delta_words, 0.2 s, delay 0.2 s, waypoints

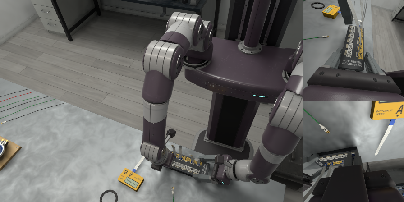R -35 835 394, 10 96 25, -91 0 41, 10. L 100 857 373, -76 56 33, 40 0 92, 70. Base. Camera 1685, -8 76 65, 99 10 0

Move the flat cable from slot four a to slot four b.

R left 2 down 1 near 10 tipaway 0 close 10 L down 8 away 2 tipright 1 close 10 B501500499
